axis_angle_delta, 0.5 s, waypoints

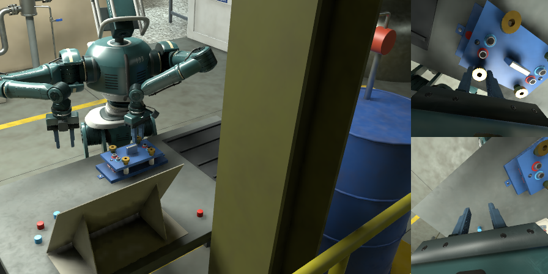R 357 -298 168, 1 -1 -100, 12 99 -1, 40. L 262 7 86, 0 1 -100, 51 -86 0, 30. Base. Camera 1831 -435 1041, -78 38 -50, 40 91 6

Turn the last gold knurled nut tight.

right position: 0.0 0.1 0.0; rotation: -0.24 -0.97 0.04 0.4
left position: 0.1 0.0 0.0; rotation: 0.00 0.01 -1.00 66.6; gripper: 2.5
base: 0.0 0.0 0.0
